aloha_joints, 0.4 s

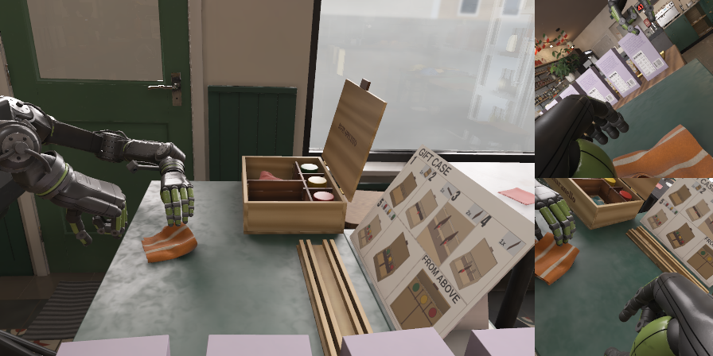R joints 135 74 -117 127 100 -59 31, 392 -218 984, -8 17 -98, 91 42 0, 19, tips 15 23 124, 15 71 126, 6 44 74, -10 41 66, -22 39 59. L joints 49 46 -53 102 113 -42 -52, 468 48 861, 12 -55 -82, -18 80 -57, 60, tips 15 -9 125, 21 -84 125, 4 -85 125, -13 -84 122, -27 -87 109. Torso joints 309. Base. Camera 614 -832 1347, 9 92 -38, 100 -8 4
[0.849, 0.803, -0.929, 1.787, 1.972, -0.741, -0.904, 0.63, 0.015, -0.009, 0.125, 0.021, -0.084, 0.125, 0.004, -0.085, 0.125, -0.013, -0.084, 0.122, -0.027, -0.087, 0.109, 2.354, 1.294, -2.039, 2.210, 1.751, -1.035, 0.546, 0.20, 0.015, 0.023, 0.124, 0.015, 0.071, 0.126, 0.006, 0.044, 0.074, -0.010, 0.041, 0.066, -0.022, 0.039, 0.059, 0.309, 0.000, 0.000, 0.000]

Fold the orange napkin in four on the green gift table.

[0.862, 0.817, -0.955, 1.798, 1.987, -0.722, -0.909, 0.60, 0.015, -0.012, 0.125, 0.021, -0.081, 0.125, 0.004, -0.082, 0.125, -0.013, -0.082, 0.122, -0.027, -0.083, 0.109, 2.354, 1.294, -2.039, 2.210, 1.751, -1.035, 0.546, 0.20, 0.015, 0.022, 0.124, 0.015, 0.070, 0.126, 0.006, 0.044, 0.074, -0.010, 0.040, 0.066, -0.021, 0.039, 0.059, 0.309, 0.000, 0.000, 0.000]
